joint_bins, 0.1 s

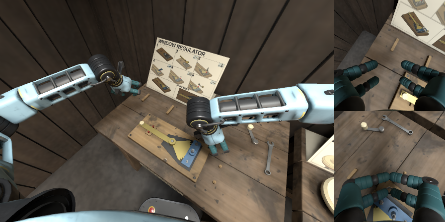R joints 101 24 -111 118 -95 101 78, 378 -146 911, 12 -50 -86, -97 -24 0, 0, tips 19 -6 108, 19 7 109, -19 9 110, -19 -10 110. L joints 69 63 -70 109 -118 72 -39, 561 267 945, 49 -4 -87, 6 -99 8, 40, tips 19 28 112, 19 -28 112, -19 -28 112, -19 28 112. Torso joints 674. Base. Camera 129 14 1369, 62 10 -77, 17 -99 0

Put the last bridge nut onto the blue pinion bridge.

128 110 125 121 140 125 148 0 128 128 128 128 128 128 128 128 128 128 128 128 128 128 128 128 128 128 128 91 128 128 128 128 128 128 128 128 128 128 128 128 128 128 128 128
